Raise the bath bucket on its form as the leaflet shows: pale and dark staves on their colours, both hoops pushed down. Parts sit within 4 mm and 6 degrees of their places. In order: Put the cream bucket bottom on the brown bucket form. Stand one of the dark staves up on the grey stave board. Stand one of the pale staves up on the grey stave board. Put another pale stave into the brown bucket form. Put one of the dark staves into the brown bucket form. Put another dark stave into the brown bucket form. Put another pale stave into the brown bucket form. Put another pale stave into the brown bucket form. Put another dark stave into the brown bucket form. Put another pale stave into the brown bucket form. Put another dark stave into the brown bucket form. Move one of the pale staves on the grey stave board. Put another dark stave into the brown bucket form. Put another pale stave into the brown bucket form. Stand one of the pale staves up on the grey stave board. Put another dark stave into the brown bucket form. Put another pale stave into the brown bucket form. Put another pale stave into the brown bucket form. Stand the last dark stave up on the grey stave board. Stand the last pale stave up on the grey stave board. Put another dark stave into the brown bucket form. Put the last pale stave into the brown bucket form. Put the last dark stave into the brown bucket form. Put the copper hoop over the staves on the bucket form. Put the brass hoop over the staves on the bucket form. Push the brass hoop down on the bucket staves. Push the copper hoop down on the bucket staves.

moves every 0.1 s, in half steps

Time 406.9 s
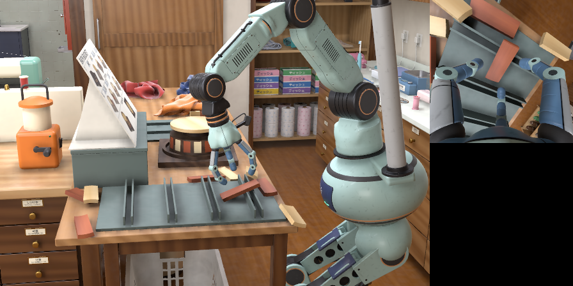C518 R514637615531595506516501401072t500456647i538522647m462522647e553531657

R508516486
R504508497498498500500
hold
R500500502500500500500
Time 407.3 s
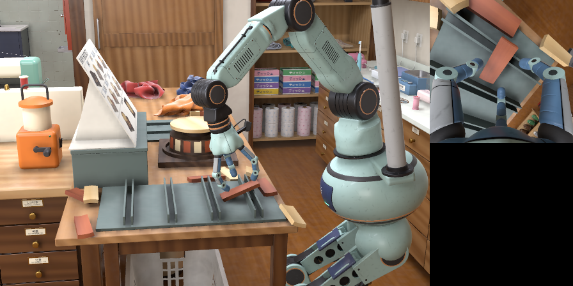C518 R515639614531595507521500402072t500456647i538522647m462522647e552532656

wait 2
R500502500
R500506500500500498500
R500510500501502496500
R498512500
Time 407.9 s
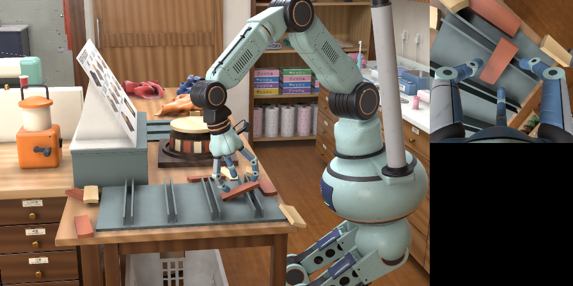C518 R515640614532594507521500402072t500456647i538522647m462522647e551533655

R500512502501502496500
R500510502
R500510500499500496500
R500512500
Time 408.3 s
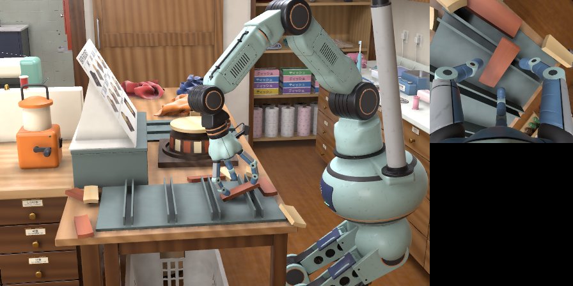C518 R515642614535593507520500402072t500456647i538522647m462522647e550535654

R502512502
R502510502
R504510501
R504510501
